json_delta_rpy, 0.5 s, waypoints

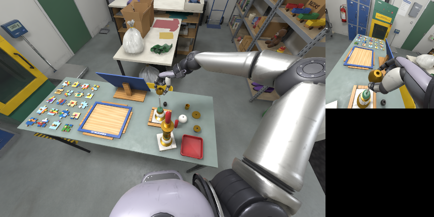R 494 -28 273, -37 34 -87, 67 74 0, 23, tips 13 14 104, 13 61 105, 5 38 53, -8 36 47. Base. Head -5 57. Camera 121 -8 681, 55 -5 -83, -9 -100 0

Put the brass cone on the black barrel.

{"arm": {"position": {"x": 60.2, "y": -24.1, "z": -48.1}, "rotation": {"roll": 0.0, "pitch": 0.1, "yaw": 0.1}, "grip": 0.10, "thumb": {"thumb_x": 0.2, "thumb_y": 9.4, "thumb_z": -0.6}, "index": {"index_x": 0.9, "index_y": -9.9, "index_z": -1.2}, "middle": {"middle_x": 0.0, "middle_y": 0.3, "middle_z": -0.2}, "ring": {"ring_x": 0.0, "ring_y": 0.2, "ring_z": -0.5}}, "base": {"forward": 0.7, "left": 0.5, "turn_left": 0.1}, "head": {"pan": 0.1, "tilt": -0.2}}
